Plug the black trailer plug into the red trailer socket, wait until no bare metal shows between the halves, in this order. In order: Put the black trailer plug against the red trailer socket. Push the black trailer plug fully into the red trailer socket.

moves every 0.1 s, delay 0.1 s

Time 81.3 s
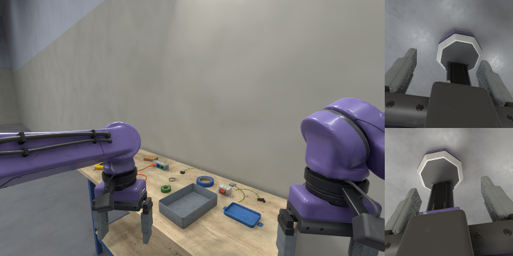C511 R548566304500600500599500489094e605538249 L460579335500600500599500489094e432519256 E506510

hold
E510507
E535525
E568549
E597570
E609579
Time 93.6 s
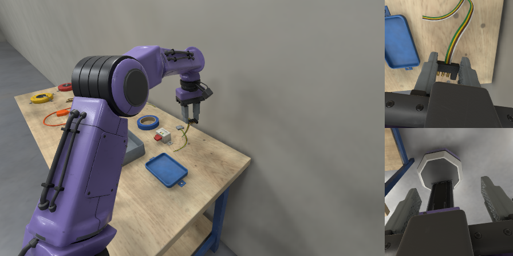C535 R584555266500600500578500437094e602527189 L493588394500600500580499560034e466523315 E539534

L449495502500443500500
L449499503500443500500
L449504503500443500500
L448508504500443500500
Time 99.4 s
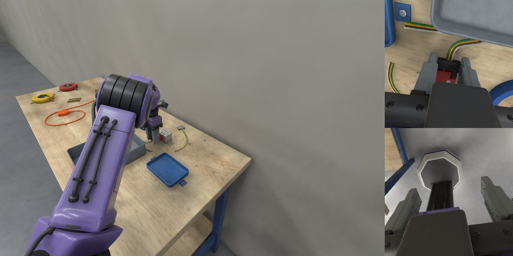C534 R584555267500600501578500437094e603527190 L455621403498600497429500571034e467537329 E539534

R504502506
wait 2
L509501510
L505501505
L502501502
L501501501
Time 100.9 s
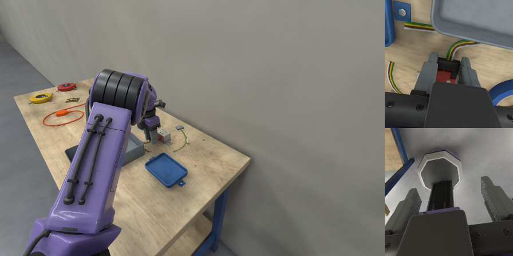C535 R584555267500600500578500437094e601526189 L454621402500600500428500570034e465534325 E539534

L500500500
L500500500500499500506
hold
R500500499e503503501 L500500500500499500515
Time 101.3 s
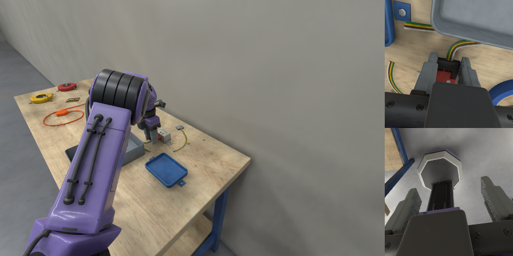C535 R584555267500600500578500437094e601526189 L454621402500600500428500570035e465534325 E539534

L500500500500499500509
hold
hold
hold
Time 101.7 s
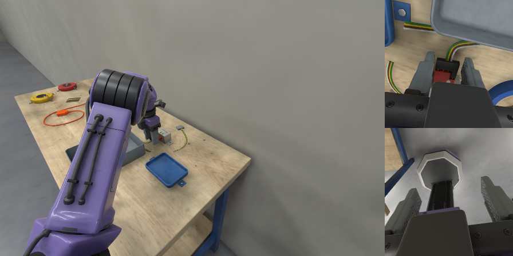C535 R584555266500600500578500437094e602527189 L454621402500600500428500569044e465534325 E539534

L498500498
L495500495
L491501491
L489501488
L490501490
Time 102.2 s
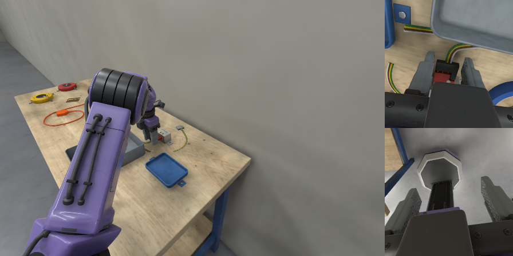C535 R584555266500600500578500437094e602527189 L453621401500600500428500569044e465533324 E539534

L494500494
hold
hold
hold
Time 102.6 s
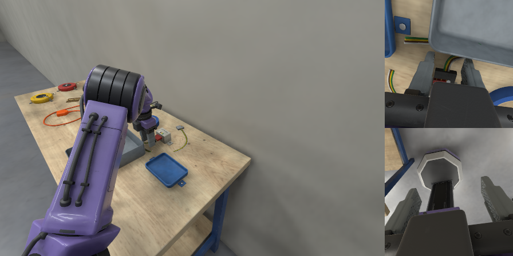C535 R584555266500600500578500437094e602527189 L450621398500600500428500569044e464531323 E539534

L500499499500500501474
hold
hold
L500500500500500500500
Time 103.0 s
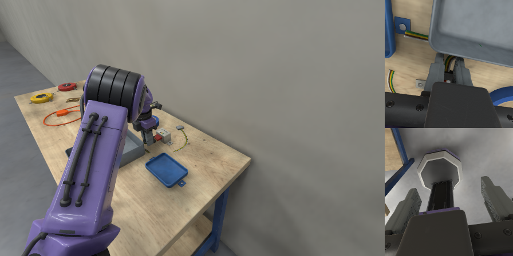C535 R584555266500600500578500437094e602527189 L450621398500600500428500569018e464531323 E539534

L501500501
L503500503
L505500505
L507500507
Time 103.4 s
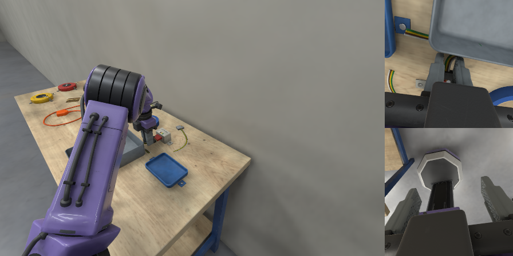C535 R584555266500600500578500437094e602527189 L451621398500600500428500569018e464531323 E539534

L510500510
L512500512
L513500513
L514501514
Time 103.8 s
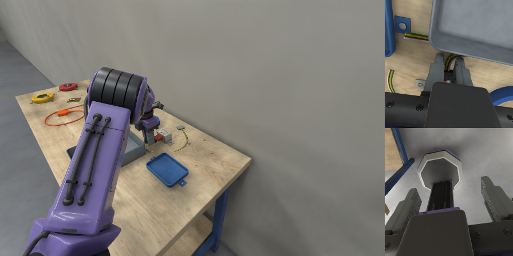C535 R584555267500600500578500437094e603527190 L452621400499600499428500570018e465533325 E539534

R503502503 L514501513
L513501512
L513501512503500498500
hold
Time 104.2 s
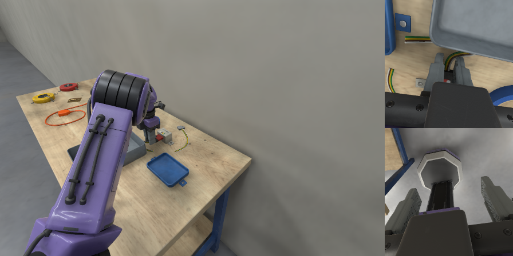C534 R584555266500600501578500437094e603527190 L453621401498600497428500569018e467534327 E539534

hold
hold
L509501509
L506501505
L503501502
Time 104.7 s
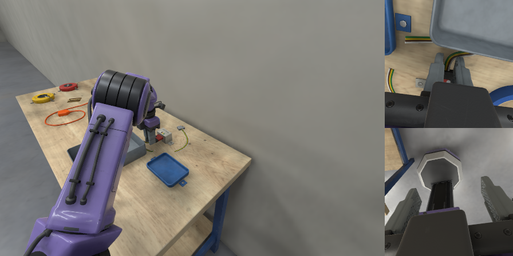C535 R584555266500600500578500437094e603527190 L452621400498600498428500569018e466534326 E539534

L500500500
R502501503 L499494499
L499485498502500498537
L498466497501500499500
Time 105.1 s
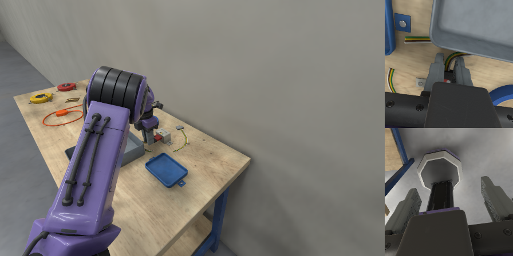C535 R584555266500600500578500437094e602527189 L451621399499600499428500569018e465532324 E539534

R500500500 L495449495
Re497497500 L490440491
R499500501 L487443488
L489459490
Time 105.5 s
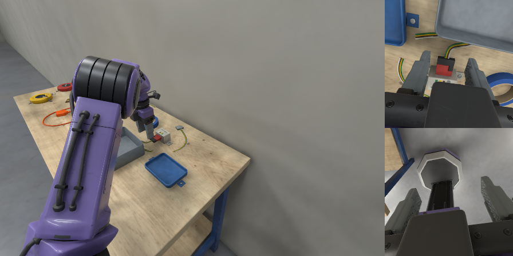C535 R584555266500600500578500437094e602527189 L449607397500600500428500569055e463527319 E539534

L494477493
R500500500
R501500500
R501500499e503503500 L501499500
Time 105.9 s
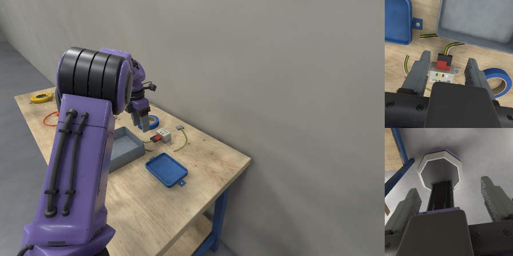C535 R584555267500600500578500437094e601526189 L447599395500600500428500569055e462522315 E539534

hold
L501500500
hold
hold
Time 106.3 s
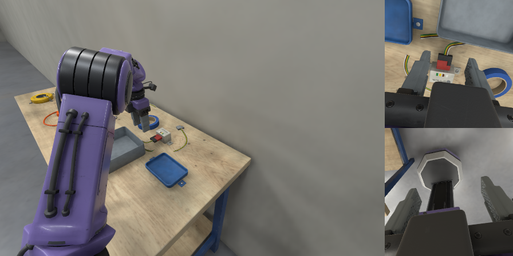C535 R584555266500600500578500437094e602527189 L447599395500600500428500569055e462522315 E539534

hold
hold
hold
hold
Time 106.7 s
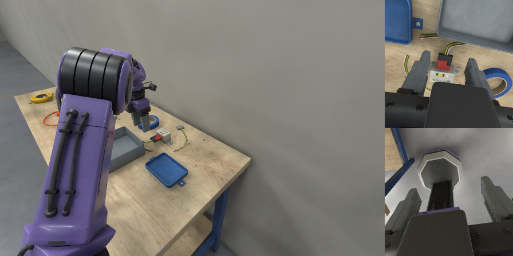C535 R584555266500600500578500437094e602527189 L448599395500600500428500569055e462523315 E539534

hold
hold
hold
hold
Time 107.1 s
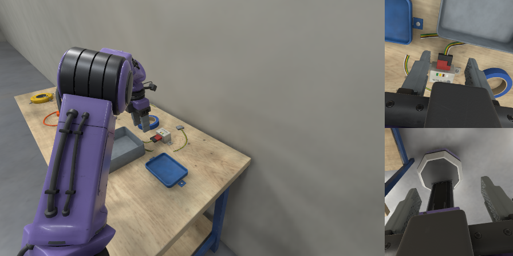C535 R584555266500600500578500437094e602527189 L448599395500600500428500569055e462523315 E539534

hold
hold
hold
hold
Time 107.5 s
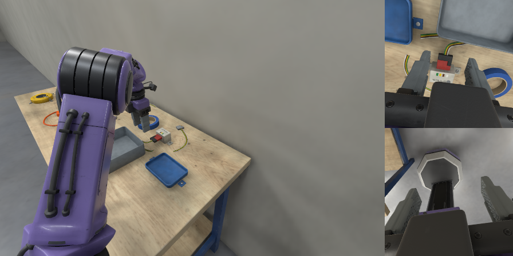C535 R584555266500600500578500437094e602527189 L448599395500600500428500569055e462523315 E539534

hold
hold
hold
hold
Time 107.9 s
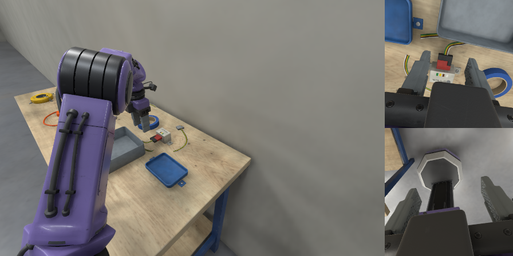C535 R584555266500600500578500437094e602527189 L448599395500600500428500569055e462523315 E539534

done
